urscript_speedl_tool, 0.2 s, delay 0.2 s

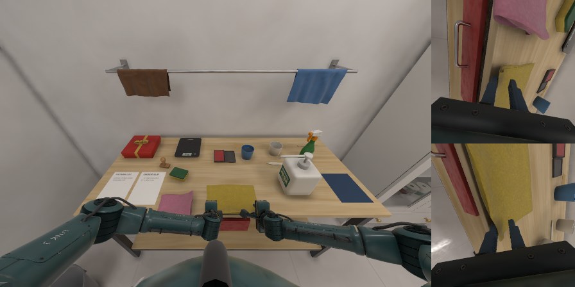R 187 653 338, -1 74 67, 0 -67 74, 23. L -18 655 339, 0 74 67, 1 -67 74, 23. Base. Head 0 38. Camera 1429, 0 62 79, 100 0 0

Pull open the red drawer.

speedl(in_tool([0.000, -0.023, -0.025, 0.00, 0.00, 0.00]), a=5) # right
rq_move(202) # right
speedl(in_tool([0.005, -0.019, -0.022, 0.00, 0.00, 0.00]), a=5) # left
rq_move(201) # left
set_base([0.000, 0.000, 0.00])
set_head([0.00, 0.00])
